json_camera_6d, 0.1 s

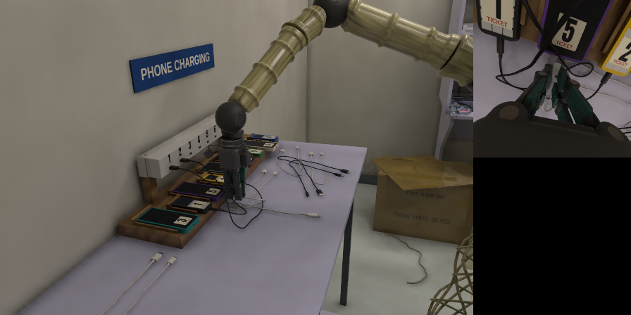R -4 104 1113, 5 93 35, 39 -35 85, 11. Base. Camera 1356, -5 -93 -36
{"arm": {"position": [-0.004, 0.104, 1.113], "rotation": [-0.918, -0.093, 0.385, 0.392, -0.346, 0.852], "gripper": 0.011}, "base": [0.000, 0.000, 0.000]}

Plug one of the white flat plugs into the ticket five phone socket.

{"arm": {"position": [-0.009, 0.104, 1.114], "rotation": [-0.919, -0.096, 0.383, 0.391, -0.346, 0.853], "gripper": 0.000}, "base": [0.000, 0.000, 0.000]}
